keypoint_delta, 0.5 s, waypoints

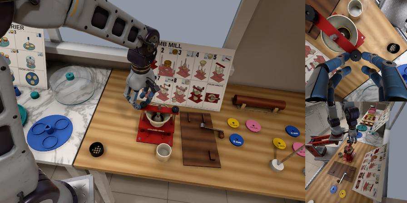R -12 517 457, 0 100 -1, -78 0 -63, 24, tips 18 -20 147, 18 20 147, -18 20 147, -18 -20 146. Base. Camera 708, 5 75 66, 100 -7 0

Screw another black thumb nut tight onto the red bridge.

R518500502489499465511500538t500532483i500459475m500459478r500540478 B500500500
